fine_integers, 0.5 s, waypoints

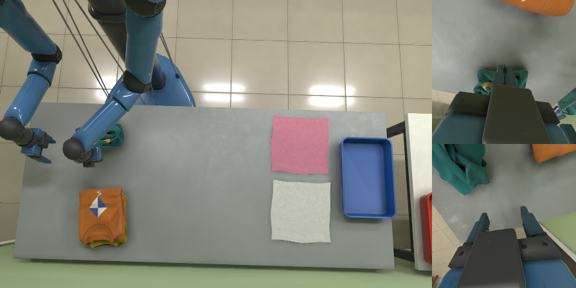R 437 -230 182, 18 9 -98, 98 -1 18, 71. L 451 -64 113, 2 0 -100, 14 -99 0, 6. Base. Camera 603 416 1452, -17 0 -99, -4 100 1
43716,-22983,18182,21717,21621,2867,7096,45122,-6438,11255,31310,2281,257,627,0,0,0

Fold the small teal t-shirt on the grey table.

43692,-22968,18210,21679,21659,2805,7096,44059,-4563,18277,31002,1770,2206,526,2,17,2
